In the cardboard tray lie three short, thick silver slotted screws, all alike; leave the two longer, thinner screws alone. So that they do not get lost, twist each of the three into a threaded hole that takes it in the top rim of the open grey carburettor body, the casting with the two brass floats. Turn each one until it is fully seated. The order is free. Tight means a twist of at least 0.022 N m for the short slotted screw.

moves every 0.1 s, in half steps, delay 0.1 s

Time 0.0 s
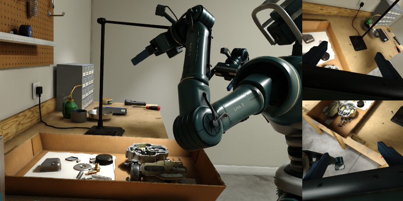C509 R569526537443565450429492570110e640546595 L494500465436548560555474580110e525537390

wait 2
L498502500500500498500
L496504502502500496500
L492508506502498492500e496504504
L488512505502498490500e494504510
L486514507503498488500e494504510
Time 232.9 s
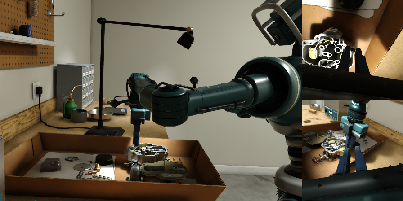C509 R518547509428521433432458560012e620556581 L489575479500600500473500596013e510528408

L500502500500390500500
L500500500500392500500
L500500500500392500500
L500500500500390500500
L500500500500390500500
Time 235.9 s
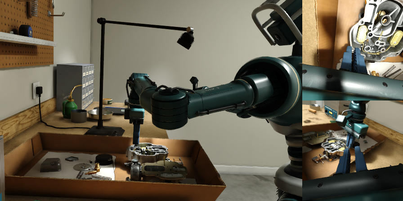C509 R518547509428521433432458560012e620556581 L489576480500600500478500402007e511530408

L500500500500608498500e500492496
L500500500500608500500
L500500500500610500500
L500500500498610500500
L500500498498608500500
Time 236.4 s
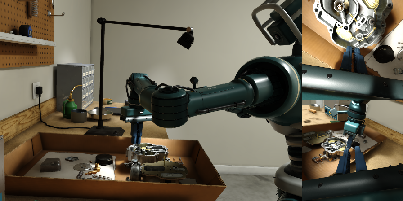C509 R518547509428521433432458560012e620556581 L489576480500600500405500469007e510529408

L500500498500608500500
L500500498500608500500
L500500500500610500500
L500500500498610500500
L500500500498610500500
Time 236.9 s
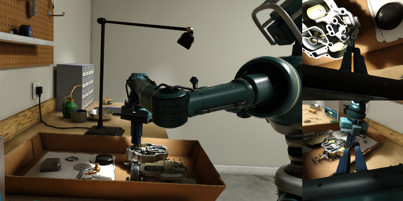C509 R518547509428521433432458560012e620556581 L489576480500600500425500567007e510529408

L500500500500608500500e500492496
L500500500500608500500
L500500500500608500500
L500500500500610500500
L500500500500610500500
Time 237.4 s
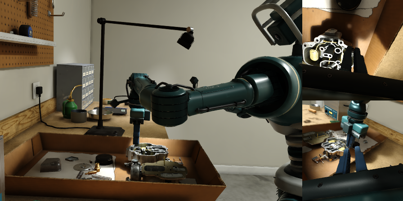C509 R518547509428521433432458560012e620556581 L489576480500600500520500598007e510528408

L500500500500608500500
L500500500500608500500
L500500500500602500500
L500500500500564500500
hold
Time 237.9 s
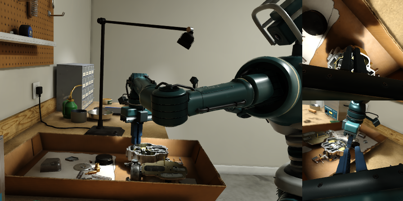C509 R518547509428521433432458560012e620556581 L489576479500600500589500546007e510528408

hold
hold
L500500500500454500506
L500500500500408500500e498492502
L500500500498392500500
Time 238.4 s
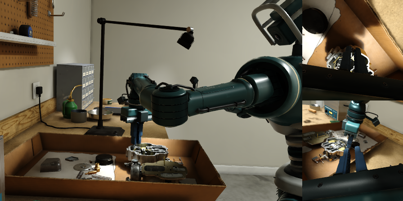C509 R518547509428521434432458560012e620556581 L489576480500600500569500573013e510528408

L500498500500392500500
L500500500500392502500
L500500500500390502500
L500500500500390500500
L500500500500392500500
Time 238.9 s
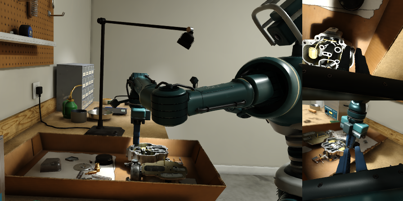C509 R518547509428521433432458560012e620556581 L489575479500600500472500596013e510528408

L500500500500392500500
L500500500500392500500
L500500500500390500500
L500500500500390500500
L500500500500390500500e500496498
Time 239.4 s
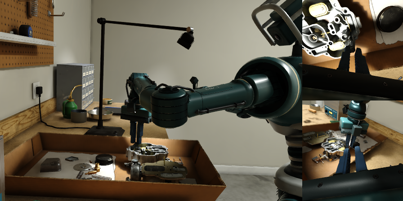C509 R518547509428521433432458560012e620556581 L489575479500600500403500524013e510529408

L500500500500392502500
L500500500500392502500
L500502500500392500500
L500500500502392500500
L500500500502390500500
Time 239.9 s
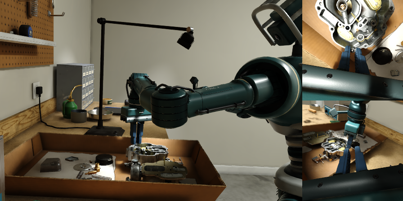C509 R518547509428521433432458560012e620556581 L489576479500600500430500429013e511530408

L500500500500390500500
L500500500500392500500
L500500500500392500500e500496498
L500500500500392500500
L500500500500390500500
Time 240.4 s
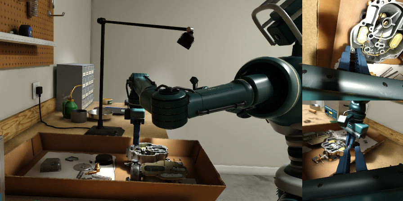C509 R518547509428521433432457560012e620556581 L489575479500600500526500403013e510530408

L500500500500390500500
L500500500500392502500
L500500500500392502497
L500500500500390500497
L500500500500406500497e500496498
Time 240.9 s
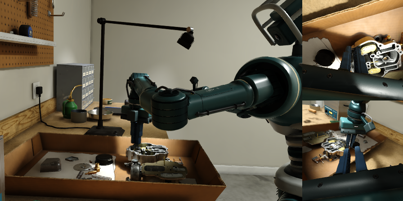C509 R518547509428521433432458560012e620556581 L489575479500600500596500474009e511531408

L502500500500484500500
L500500500500566500500
L500500500500602500500
L500500500500608500500
L500500500500608498500
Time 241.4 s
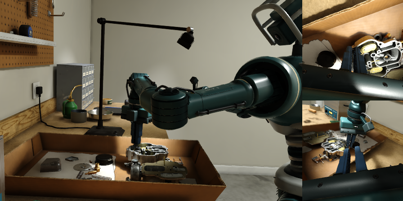C509 R518547509428521433432458560012e620556581 L489576479500600500574500432007e511530408

L500500500500610498500
L500500500500610500500
L500500500500610500500
L500500500498610500500
L500500500498608500500
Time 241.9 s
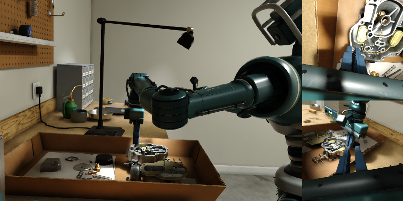C509 R518547509428521433432458560012e620556581 L489576479500600500478500402007e511530408

L502500500500608500500e500492496
L500500500500610498500
L500500500500610500500
L500500500500610500500
L500500500498610500500
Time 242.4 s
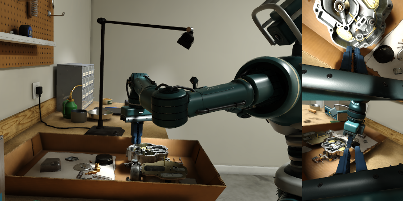C509 R518547509428521433432458560012e620556581 L489576480500600500405500469007e511529408

L500500500498610500500
L500500500500608500500
L500500500500608500500
L500500500500610500500e500492496
L500500500500610500500
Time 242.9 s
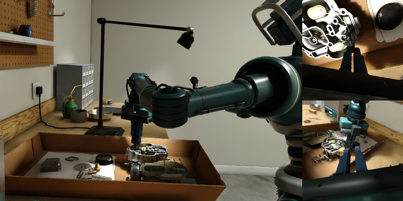C509 R518547509428521433432458560012e620556581 L489576480500600500425500567007e510529408

L500500500500608500500
L500502500498610498500
L500502498498610500500
L500502498500610500500
L500500498500608500500
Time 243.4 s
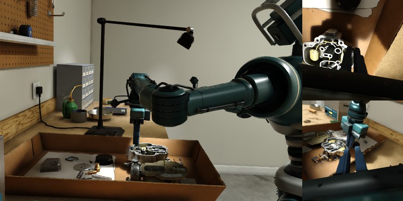C509 R518547509428521433432458560012e620556581 L489576480500600500520500598007e510528408

L500500498500608500500
L500500498498610500500
L500500500498602500500
L498500500500562500500
L500500500500522500500
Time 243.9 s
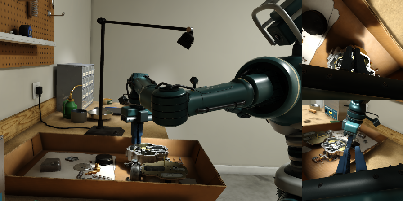C509 R518547509428521433432458560012e620556581 L489576479500600500589500547007e510528408

hold
hold
L500500500500454500506e500496498
L500500500500408500500
L500500500500392500500
